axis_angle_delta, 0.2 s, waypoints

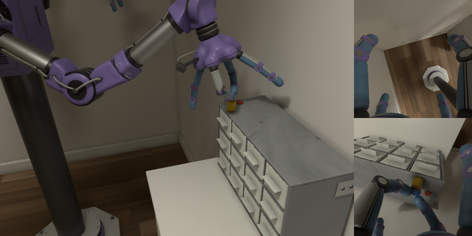R 769 -456 1087, 34 -17 -93, 45 89 1, 14, tips 0 -16 163, 130 0 170, -1 17 164, -131 0 170. L 463 403 1277, 35 -4 -93, 56 -79 25, 195, tips 0 110 179, 110 0 179, 0 -110 179, -110 0 179. Camera 559 -1203 1439, 5 88 -47, 99 -9 -6

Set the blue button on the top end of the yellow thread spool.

right position: 0.0 0.0 0.1; gripper: 1.5; thumb: 0.0 -0.2 0.0; index: 0.0 0.0 0.0; middle: 0.0 0.1 0.0; ring: 0.0 0.0 0.0
left position: 0.0 0.0 0.0
